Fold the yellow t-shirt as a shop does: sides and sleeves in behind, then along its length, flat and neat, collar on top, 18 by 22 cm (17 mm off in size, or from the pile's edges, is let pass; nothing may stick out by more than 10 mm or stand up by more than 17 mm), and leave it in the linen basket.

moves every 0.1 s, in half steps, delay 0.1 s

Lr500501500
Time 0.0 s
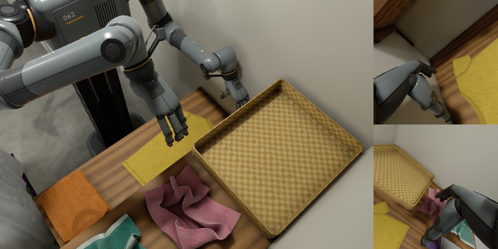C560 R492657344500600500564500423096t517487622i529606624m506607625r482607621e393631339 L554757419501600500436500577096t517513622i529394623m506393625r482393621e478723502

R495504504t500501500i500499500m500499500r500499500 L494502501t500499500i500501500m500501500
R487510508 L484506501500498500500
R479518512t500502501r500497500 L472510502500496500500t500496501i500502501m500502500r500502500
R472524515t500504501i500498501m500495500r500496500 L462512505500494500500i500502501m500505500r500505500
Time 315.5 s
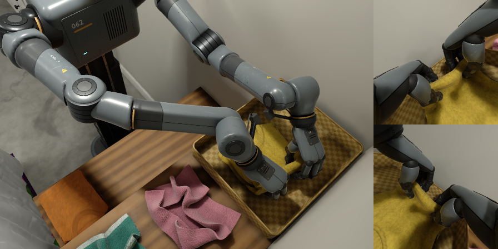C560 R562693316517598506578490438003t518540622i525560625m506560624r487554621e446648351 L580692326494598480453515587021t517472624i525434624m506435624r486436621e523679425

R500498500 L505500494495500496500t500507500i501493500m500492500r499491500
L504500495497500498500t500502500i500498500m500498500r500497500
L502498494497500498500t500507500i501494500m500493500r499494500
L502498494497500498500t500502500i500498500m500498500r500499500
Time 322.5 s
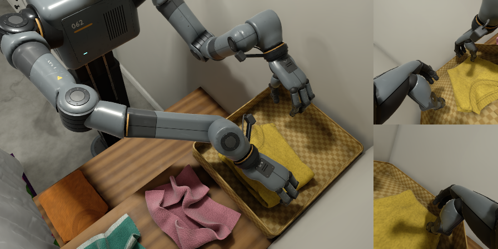C560 R565689314533594491574468441049t516514623i527579624m506580624r485579621e440649345 L574673366519595475442532575049t516486624i527420624m506420625r484420621e521701448

R480478518498504503500t500498500i500502500m500502500r500502500 L511512491t500503500i500498500m500498500r500498500
R476484520498504506500i500501500m500501500 L511512491
R471492523498504506500t501498500i500502500m500501500 L511516491i500498500m500498500r500498500
R465496524499504504500i500501500m500501500r500501500 L511518491500502500500
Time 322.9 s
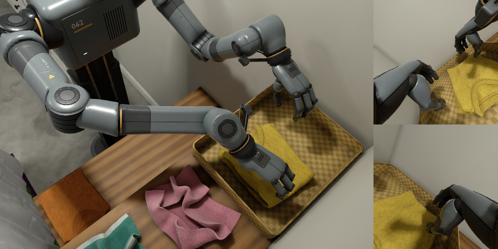C560 R560684317530595488573469439052t516513623i527581624m506581624r484581621e436646342 L577675364519595475443532576054t516489624i527418624m506418625r484418621e521701448

R461500526499502504500t500498500i500501500m500502500r500502500 L509520491t500501500r500498500
R458498527498502506500i500501500 L506518492500502500500m500499500
R457500528498504506500t500498500i500502500 L506520492t500501500i500499500m500499500
R457500528498504506500r500501500e472486485 L507522493500502500500
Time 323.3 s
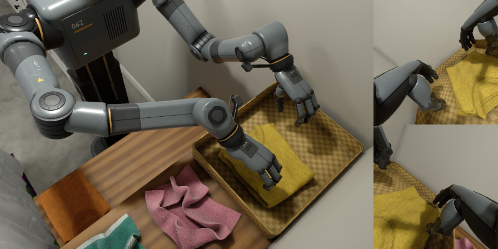C560 R552684323526595486573471438055t517511623i527582624m506583624r484583621e429644337 L579680362519595475444531577056t516489624i527417624m506417625r484416621e521702448

R461502526498504506500m500501500r500501500e477484488 L507524493t501501500i500499500m500499500r500499500
R465502524498504506500t500499500 L505522494500502500500
R469506522t500499500i500501500m500501500r500501500 L504522495t500501500i500499500m500499500
R474512518501502506500m500501500 L502520497502502501500t500501500
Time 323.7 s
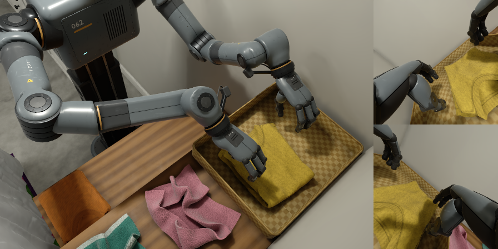C560 R543685329523596484572472436057t517510623i527584624m506584624r484584621e424642335 L580684360518595475445531578058t517490624i527416624m506416625r484416621e520703449

R478516514500502507500t500499500r500501500 L502516497
R482518514501502506500 L502514497
R486516512500502503500 L501514498t500501500
R490514507500502503500 L500510500
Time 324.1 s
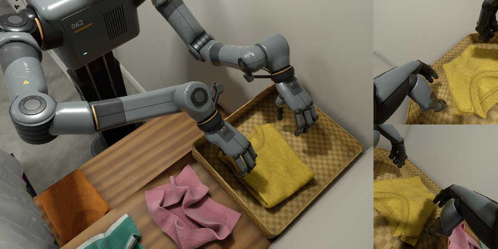C560 R539688331519597484572475435059t517509623i527584624m506584624r484585621e423643334 L581688360517595476446530578059t517491624i527416624m506415625r484415621e520703449

R492508504 L500504500
L500502500
hold
hold
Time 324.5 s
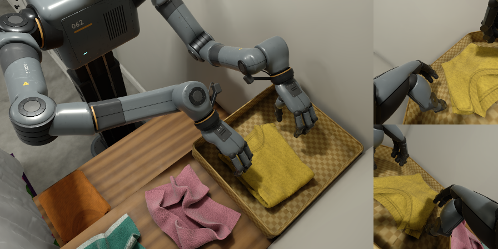C560 R537690332518597484572476435059t517509623i527584624m506584624r484585621e422644334 L581689360517595475446530578059t517491624i527416624m506415625r484415621e519704450

hold
L501508498498502503500
L501518496495504506500
L502524494495504506500
